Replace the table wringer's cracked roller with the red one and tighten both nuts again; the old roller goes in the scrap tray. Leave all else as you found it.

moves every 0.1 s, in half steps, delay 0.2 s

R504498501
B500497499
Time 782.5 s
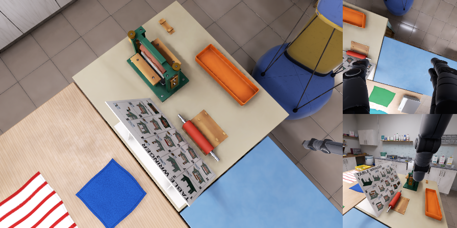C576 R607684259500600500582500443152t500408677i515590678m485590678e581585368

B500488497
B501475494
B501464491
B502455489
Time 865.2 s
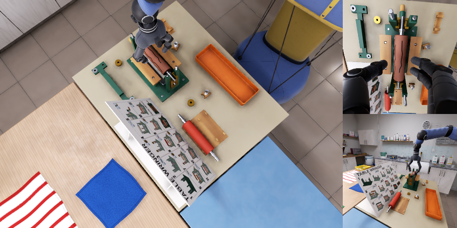C576 R478732365500600500577500564057t500458677i515537678m485538678e483619471

hold
R502504499
R502514499
R502526501
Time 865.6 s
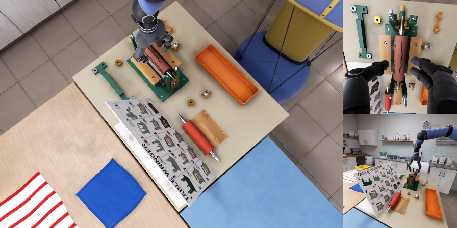C576 R477732365500600500577500564055t500460677i515538678m485538678e483619471

R504536501e492518494
R504536501e492518494
R504528499e492518494
R502514501e493514498
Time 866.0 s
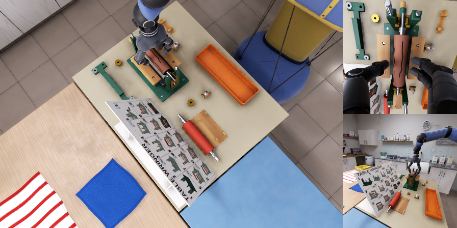C576 R477739365500600500577500564055t500460677i515538678m485538678e482622470

Re496508501
hold
hold
Rt500502500i500498500m500498500
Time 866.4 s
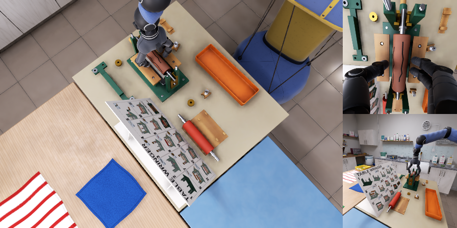C576 R477742365500600500577500564055t500460677i515538678m485538678e481623469

Rt500505500i500495500m500495500
R504498499t500505500i500495500
Rt500505500i500494500m500495500
Rt500505500i500495500m500495500
Rt500505500i500495500m500495500
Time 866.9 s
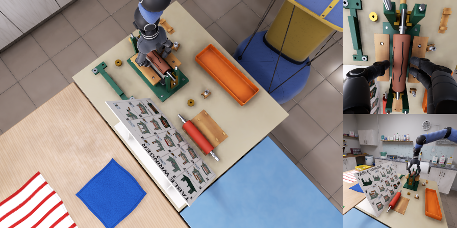C576 R477742365500600500577500564048t500464677i515534678m485535678e481624469

Rt500505500i500495500m500495500
Rt500505500i500494500m500495500
Rt500503499i500498499m500498499
Rt500513495i500490496m500490497
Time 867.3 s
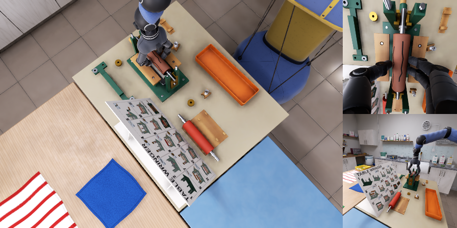C576 R478742365500600500577500564037t500470677i515529679m485529678e481624469

Rt500524490i500481493m500482494
Rt500529488i500477492m500478493
Rt500527489
Rt500527489i500477492
Rm500478493
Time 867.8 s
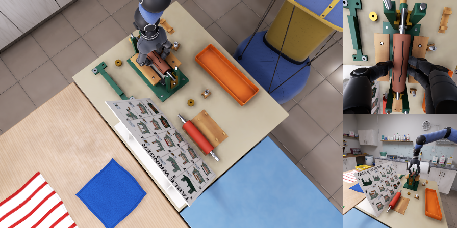C576 R477743365500600500577500564033t500472676i515528678m485528678e481624469

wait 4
R502494501
hold
hold
R504482499
R504470499
R504452499
R504438501
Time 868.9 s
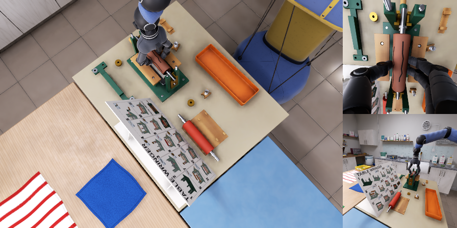C576 R477741365500600500577500564033t500472676i515528678m485528678e481623470

R504430499e512474505
R502432501e513472503
R502434499e513472503
R506432500e513474503
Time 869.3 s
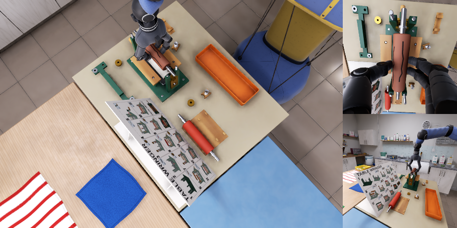C576 R477729365500600500577500564033t500472676i515528678m485528678e483619471

R520426498e517470501
R543426496e518468499
R583458493e512478492
R616500490500498500500e505494482
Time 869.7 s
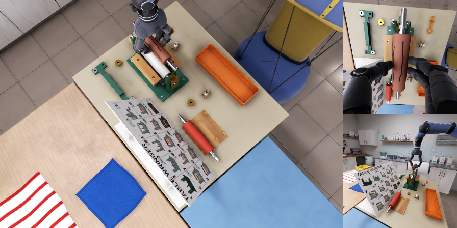C576 R480716365500600500577500564033t500472676i515528678m485528678e487612473

R628536489e498508471
R626552490501498498500e494516464
R624560490501498498500e492520457
R624562490499498498500e494522448
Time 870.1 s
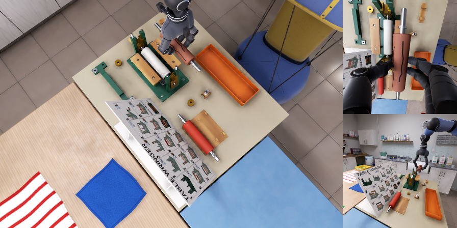C576 R503717363499600500576501565033t500472676i515528678m485528678e489609470

R624562490499498498500e496522441
R624566492499498498500e498524432
R620570491499498498500e499528423
R610574492499498498500e500534419
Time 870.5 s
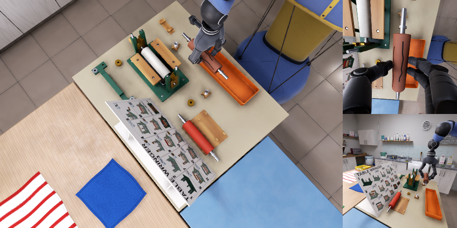C576 R528731361499600501575500566033t500472676i515528678m485528678e489611458

R587576492e498540428
R563574497499498498500e496544441
R535556498e492538465
R515536502e490530486
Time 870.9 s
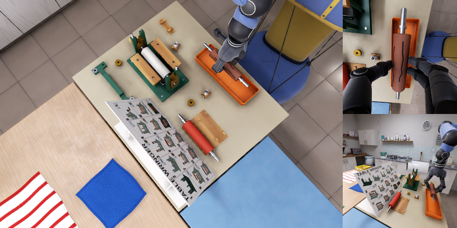C576 R547746359499600501574500567033t500472676i515528678m485528678e490617440

R504514501e490518501
Re493510504
hold
hold
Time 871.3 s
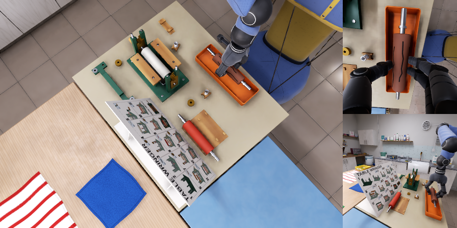C576 R551755359500600500574500567033t500472676i515528678m485528678e489622434

hold
hold
R502496499
R502498499
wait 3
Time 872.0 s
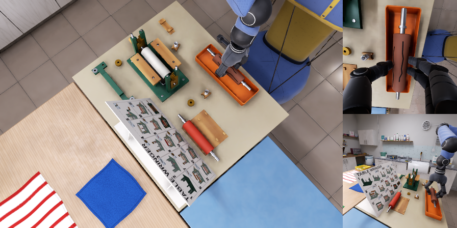C576 R551755359500600500574500567033t500472676i515528678m485528678e489623434

R502508499
R500522500
R500536500e491528490
R500542500e490530488
R502534499e493526490
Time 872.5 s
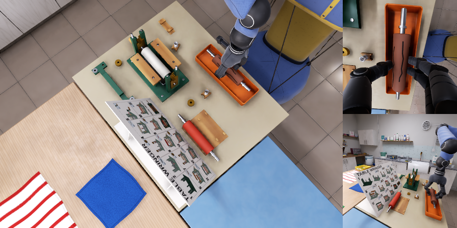C576 R551758359500600500574500567033t500472676i515528678m485528678e489625433

R504520501e495518495
R504506501e494510502
Re495506504
hold
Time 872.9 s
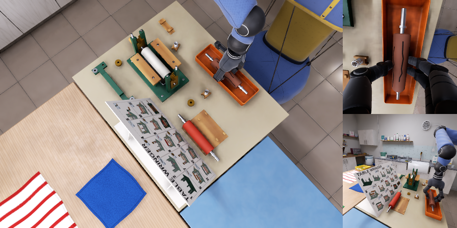C576 R550766359500600501574500567033t500472676i515528678m485528678e488629430

hold
R502498499t500521493i500483495m500483495
Rt500507498i500494499m500494499
Rt500499500i500501500m500501500
Rt500498500i500502500m500502500
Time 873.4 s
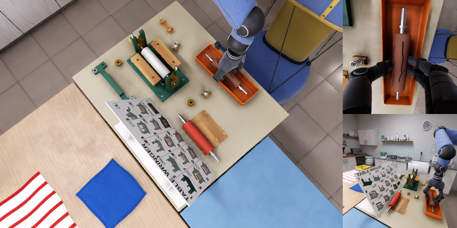C576 R550767359500600500574500567033t500472676i515528678m485528678e487630430

Rt500498500m500502500
Rt500498500
Ri500501500
Rt500497500i500502500m500502500
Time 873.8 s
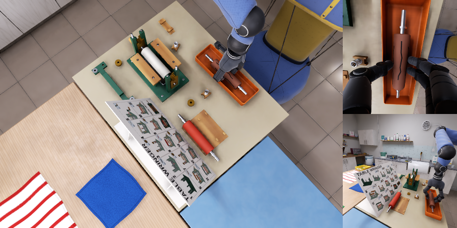C576 R550766359500600500574500567035t500472676i515530678m485529678e487630430

R504496501
R504486501t500496501
R502472499t500496501i500502500m500502500
R502452499t500498500i500501500e504470522
R501440496e505464526
R489450470e510474506
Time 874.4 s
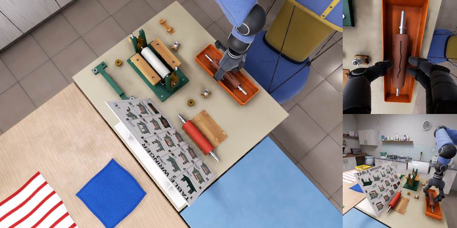C576 R550764359500600500574500567040t500468676i515531678m485531678e488628431

R474468437t500500501e512490482
R458484404500502500500e516500460
R452492387e518508447
R450496381500502500500e522512438
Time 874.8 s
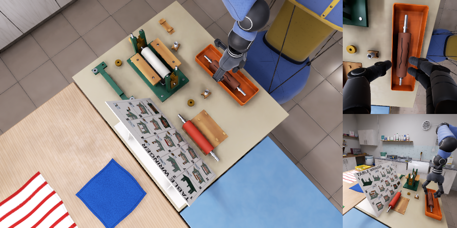C576 R547754352500600500574500567041t500468676i515532678m485531678e490622431

R450498383e525516433
R449500384499502502500e528516430
R448500382e533518426
R450502381497502503500e537524423
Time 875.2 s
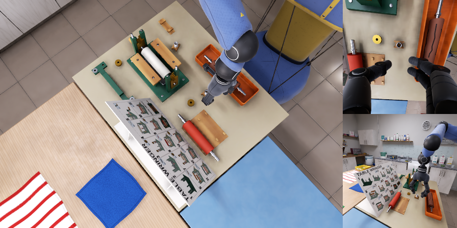C576 R537753328501600501575498566041t500468677i515531678m485531678e495624418

R451504385e538528423
R457506400497502503500e536528430
R468512422498502501500e531528439
R480516452
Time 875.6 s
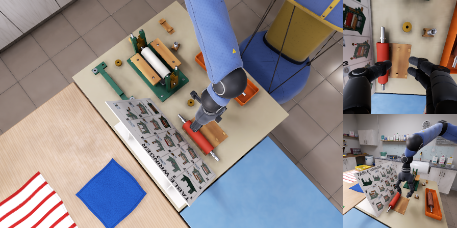C576 R525754303501600501576499565041t500468677i515531678m485531678e504627402

R492518477
R499512496
hold
hold
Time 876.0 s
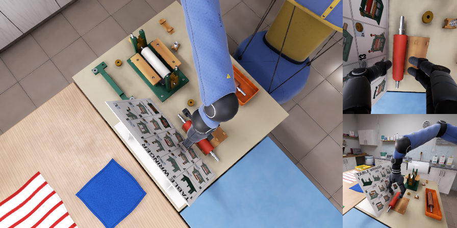C576 R520758291501600501576498565041t500468677i515532678m485531678e508632393

hold
R502502499t500496500i500504500m500504500
R502506499t500493500i500507500m500507500
R502512501501502502500t500493500
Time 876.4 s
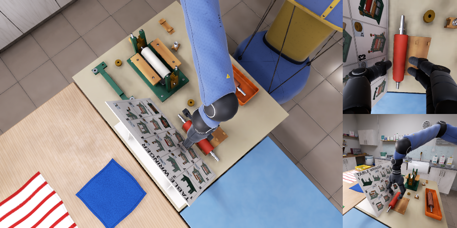C576 R520758291501600500576499565041t500468677i515532678m485531678e508632394

R502518501
R502528501
R502536501
R502534501
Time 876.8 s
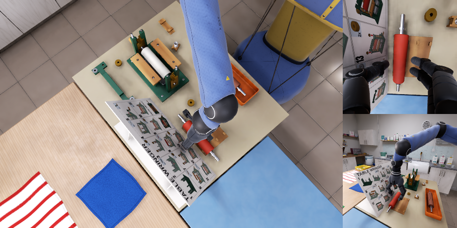C576 R520761291500600500577500564055t500460677i515538678m485538678e508634393

R502524501498500501500
R504512501
hold
R502498499
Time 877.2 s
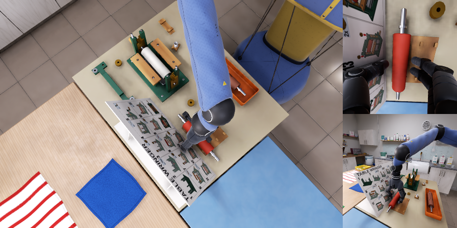C576 R520768291500600500577500564055t500461677i515538678m485538678e507638392

hold
Rt500504500i500496500m500496500
Rt500505500i500495500m500495500
Rt500505500i500495500m500495500
Rt500505500i500495500m500495500
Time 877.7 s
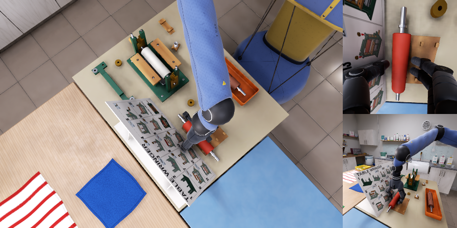C576 R520769291500600500577500564051t500463677i515537678m485537678e506639392

Rt500505500i500495500m500495500
Rt500505500i500495500m500495500
Rt500505500i500495500m500495500
Rt500500499i500495500m500499500
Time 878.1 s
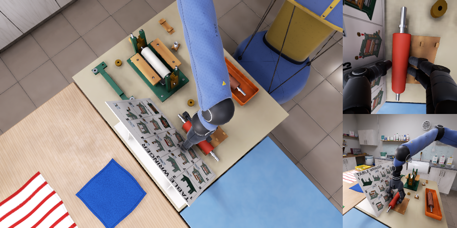C576 R520769291500600500577500564039t500469677i515530678m485530678e506639392

Rt500510497i500493498m500493498
Rt500521492i500485495m500485495
Rt500530488i500479492m500478492
Rm500479493
Ri500478493m500478493
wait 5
R502494501
hold
hold
hold
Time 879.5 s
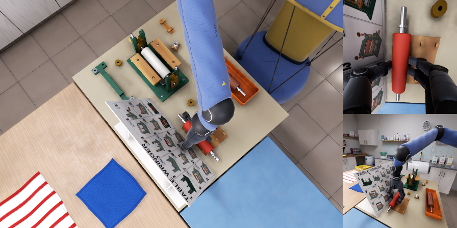C576 R520769291500600500577500564033t500472676i515528678m485528678e506639392

R504476501
R504454501
R502428499
R502408499e515454508
R502382501e520438513
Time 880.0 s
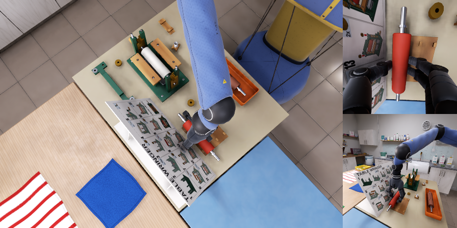C576 R520765291500600500577500564033t500472676i515528678m485528678e506636393

R502364506e524428518
R491358519e517426532
R479364537e507430546
R465382566e490440567
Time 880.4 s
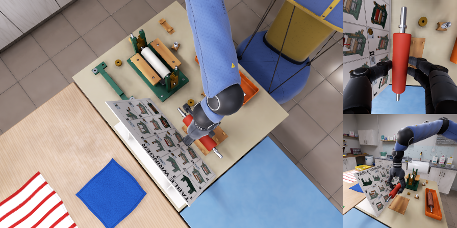C576 R520743292500600499577501564033t500472676i515528678m485528678e509623398

R450406589e476450586
R439438609e464466600
R436460618e455478606
R433476623e454490611
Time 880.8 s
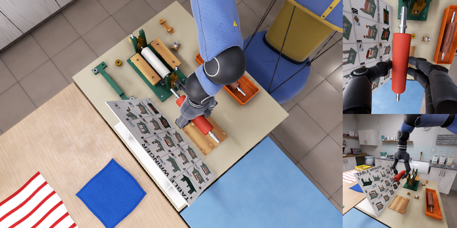C576 R514721302500600499577501564033t500472676i515528678m485528678e507609414

R433482625e457496612
R433488625e461502613
R433488623e465504612
R433496625e469512611
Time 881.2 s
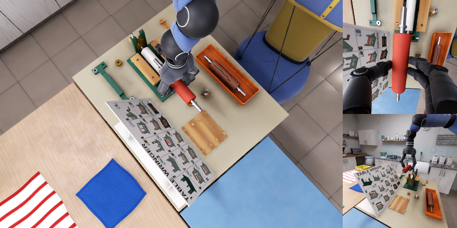C576 R498713330500600499577501564033t500472676i515528678m485528678e497605439

R436506620e472518606
R447530598e473528582
R462550571e473536553
R483562536e476538519
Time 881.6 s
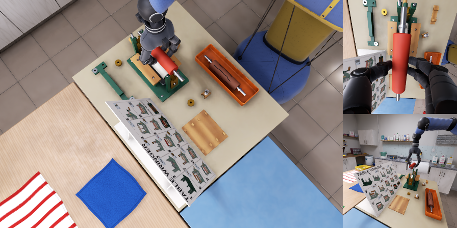C576 R483714356500600499577501564033t500472676i515528678m485528678e491607464

R497562511e481536497
R504560499e482534488
R504554501e485532490
R505542503e488526493
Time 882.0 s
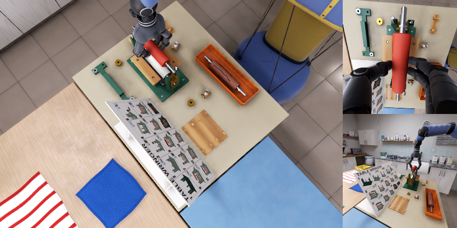C576 R477727365500600500577500564033t500472676i515528678m485528678e486614471

R503528503e490520494
R502510501
hold
R504494499
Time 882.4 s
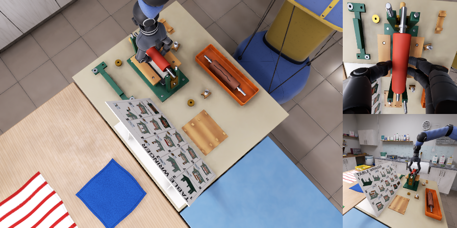C576 R477737366500600500577500564033t500472676i515528678m485528678e484618470

hold
hold
hold
R502496499
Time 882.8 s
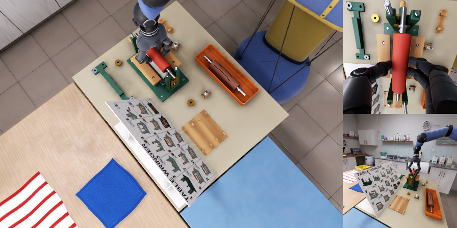C576 R478738365500600500577500564033t500472676i515528678m485528678e483619470

R502498499
R502500499
R502504501
R502506501
R504506501
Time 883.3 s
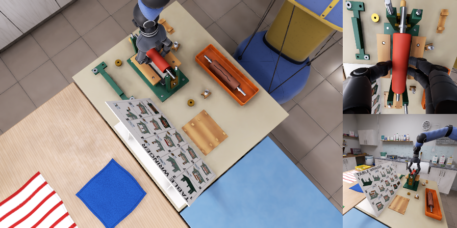C576 R477739365500600500577500564033t500472676i515528678m485528678e483619470

R504504501
R504504501t500527489i500477492
R502506501
R502506501
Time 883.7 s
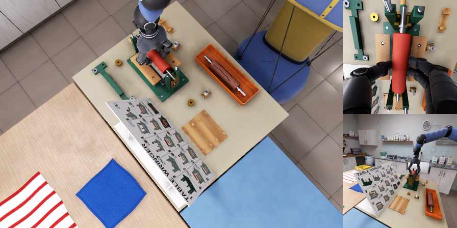C576 R477741365500600500577500564033t500472676i515528678m485528678e483620469

R502506499
R504504499
R504502499
hold
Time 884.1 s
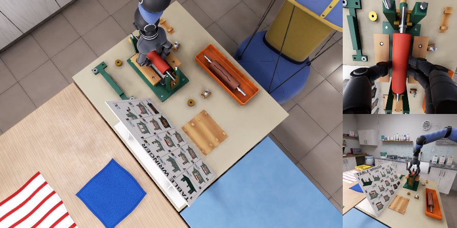C576 R477744365500600500577500564033t500472676i515528678m485528678e482622469

hold
R502494501
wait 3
R504498499t500517494i500486495m500487496
Rt500503499i500497499m500498499
Rt500499500i500501500m500501500
Rt500498500i500502500m500502500
Rt500497500i500503500m500503500
Rt500494500i500506500m500506500
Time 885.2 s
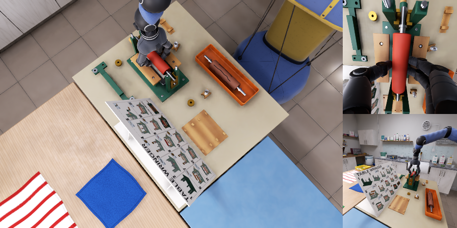C576 R477744365500600500577500564035t500471676i515529678m485529678e482622469

Rt500491500i500508500m500508500
R502496501
hold
hold
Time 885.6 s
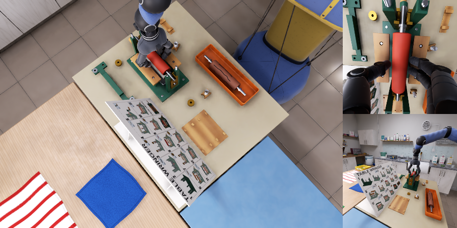C576 R477744365500600500577500564048t500464676i515535678m485535678e482622469

R504494499
R504486499
R504474501
R502458501
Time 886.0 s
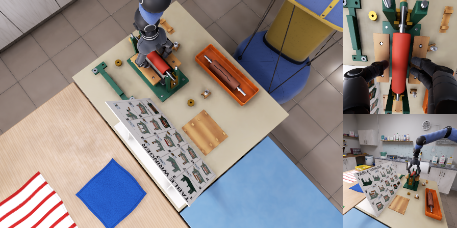C576 R477743365500600500577500564056t500460676i515538678m485538678e482622469

R502452501
R504458501
R504472499
hold
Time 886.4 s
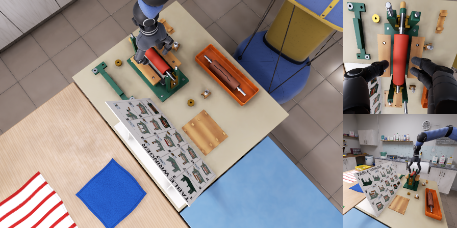C576 R477736365500600499577500564056t500460676i515538678m485538678e483619470

hold
R502498501
hold
Rt500499501i500502501m500501501
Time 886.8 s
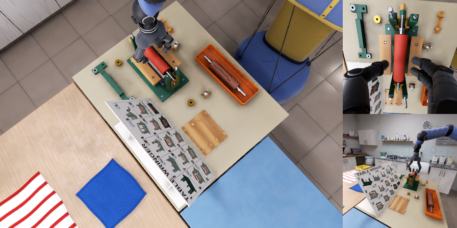C576 R477734365500600500577500564056t500460676i515538678m485538678e484618471

Rt500488504i500512503m500512503
Rt500471505i500524503m500530504
Rt500458501i500541501m500538501
Rt500463497i500539497m500534498
Rt500479496i500527496m500524496
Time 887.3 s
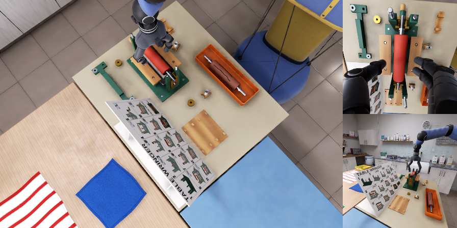C576 R477733365500600500577500564082t500447680i515550681m485552681e484618471

Rt500488496
Rt500494498i500504499m500506498
Rt500498499
R504492501t500507500i500493500m500494500
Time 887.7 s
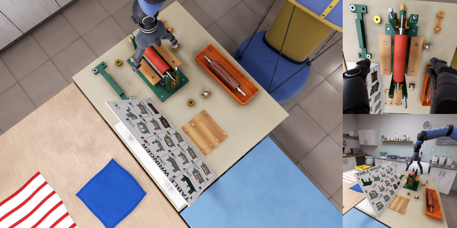C576 R477733365500600500577500564152t500411678i515589679m485587679e484618471

R504482501500494500500t500513500i500488500m500488500e506490498
R508462498500484500500t500512500i500489500m500488500
R517438493500472500500t500509499i500490499m500489499
R531426485500462500500t500507500i500490500m500489500
